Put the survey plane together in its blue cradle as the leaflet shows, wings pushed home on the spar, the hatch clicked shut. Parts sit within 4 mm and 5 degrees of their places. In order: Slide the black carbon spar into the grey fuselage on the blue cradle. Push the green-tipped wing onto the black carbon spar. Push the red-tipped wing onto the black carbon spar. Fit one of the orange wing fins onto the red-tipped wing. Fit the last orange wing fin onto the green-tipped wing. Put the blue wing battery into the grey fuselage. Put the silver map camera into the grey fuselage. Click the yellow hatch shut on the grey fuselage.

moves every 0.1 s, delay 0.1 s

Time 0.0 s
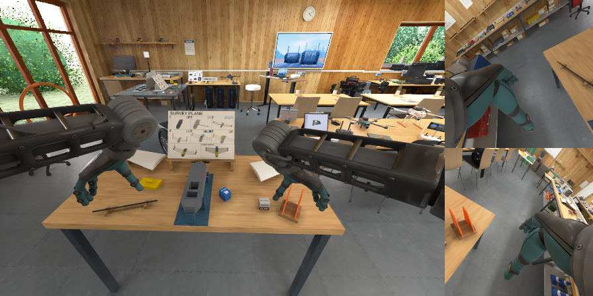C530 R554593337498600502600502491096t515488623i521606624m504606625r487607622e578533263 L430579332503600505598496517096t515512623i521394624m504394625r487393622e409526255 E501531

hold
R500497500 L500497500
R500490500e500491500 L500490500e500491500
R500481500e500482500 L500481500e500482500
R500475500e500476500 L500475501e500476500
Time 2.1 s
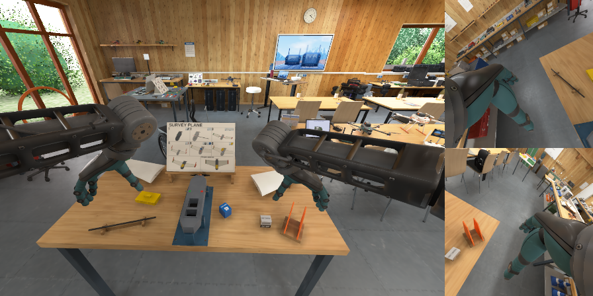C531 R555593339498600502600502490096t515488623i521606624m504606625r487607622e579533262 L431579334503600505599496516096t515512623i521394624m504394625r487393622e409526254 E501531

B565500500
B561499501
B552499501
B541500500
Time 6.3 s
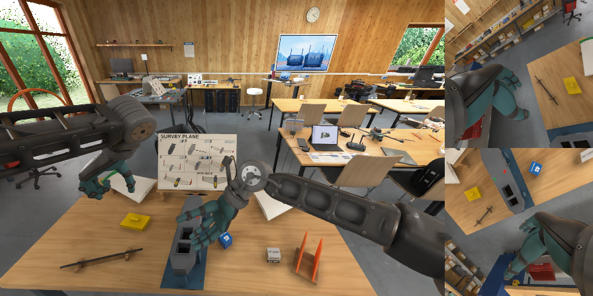C531 R475594313410517461510598520096t515488623i521606624m504606625r487607622e588564271 L428578328503600505598496518060t515490624i524416625m506416625r490460566e407525251 E501531

R483464499499503527500
R487464501498504527500
R494462505498506526500
R503461509498508525500
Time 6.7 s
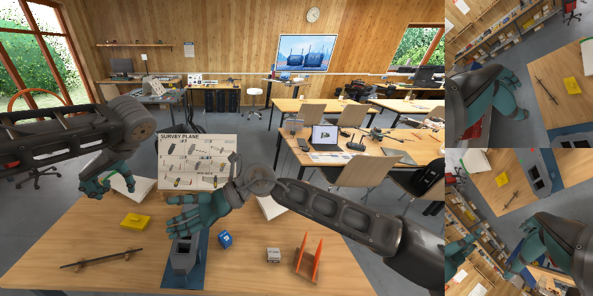C531 R468578313408481464474595518096t515488623i521606624m504606625r487607622e591573270 L428578328503600505598496518060t515490624i524416625m506416625r490460566e407525251 E501531

R511460514498510525500
R516461516497511525500
R519461517497512525500
R523463519497513524500 L501502500500501500500
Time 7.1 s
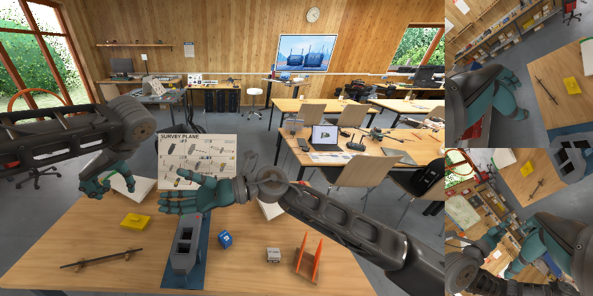C531 R472561318417450477445581521096t515488623i521606624m504606625r487607622e595584268 L428578328503600505598496518060t515490624i524416625m506416625r490460566e407525251 E501531

R530467522497514522500 L504505502499504500500
R538471524496515521500 L509511503499509500500
R545475526495517521500 L515517505498514500500
R550478527494518520500 L518522506498518500500
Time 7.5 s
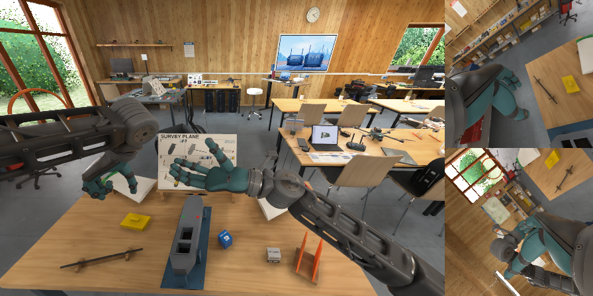C531 R484546327434425494428562530096t515488623i521606624m504606625r487607622e599595265 L430580329503600504599496512060t515490624i524416625m506416625r490460566e407525252 E501531

R553480528493518519500 L520523507497519500500
R556484527493518518500 L520523507497520500500
R559491525493518517500 L520524507497520500500e504505506
R562497522492518515500 L519524507498520500500e502508507
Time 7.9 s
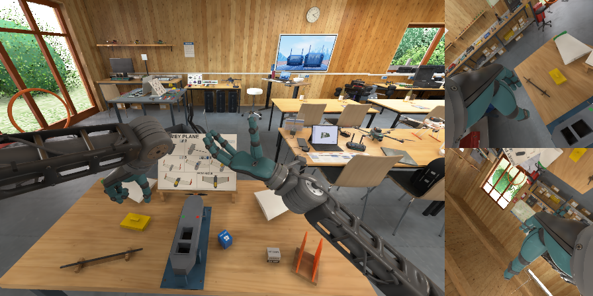C531 R506537339457411516423545544096t515488623i521606624m504606625r487607622e602606259 L438589331503600499599497486060t515490624i524416625m506416625r490460566e408528255 E501531

R564501521491519514500 L520523507498519500500e498514510
R565503519491519513500 L520523507498519500500e498516511
R564505518491518512500 L519523507497519500500
R553505513492515510500 L516519506498516501500
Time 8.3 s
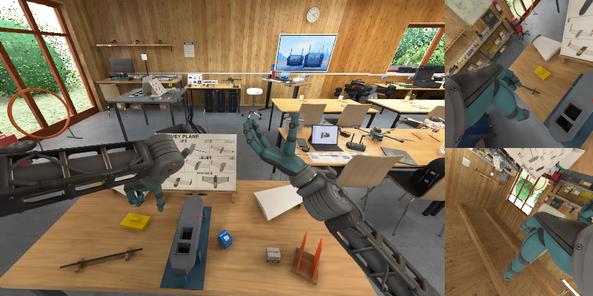C531 R533537349481408535428537559096t515488623i521606624m504606625r487607622e605614252 L446598334502600495592496460060t515490624i524416625m506416625r490460566e408533258 E501531

R530503507 L509510503499509500500
hold
R499500500500500501500
hold
